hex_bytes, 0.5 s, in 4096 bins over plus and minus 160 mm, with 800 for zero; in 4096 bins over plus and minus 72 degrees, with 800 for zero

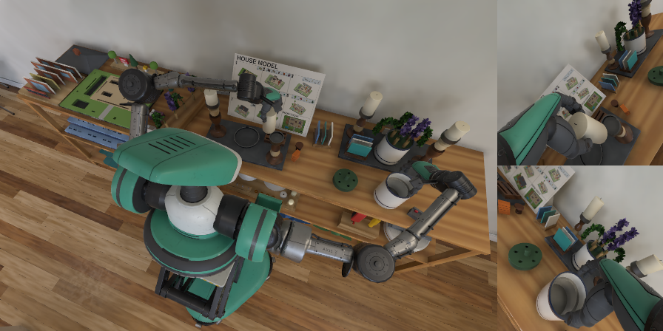R 560 849 405, 0 100 1, 3 -1 100, 75, tips 15 2 124, 24 92 126, 6 92 125, -10 40 66, -22 39 60. L 62 718 619, 0 100 0, -66 0 -75, 43, tips 15 -16 125, 24 -74 125, 6 -75 125, -10 -42 56, -22 -42 51. Base. Camera 1815, -2 87 49, 100 2 0

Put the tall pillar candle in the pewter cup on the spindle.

80080080080080080038B8008008008008008008008008008008008008008008008587A48A6800800800B49800800800800800800800800800800800800800800800800800800
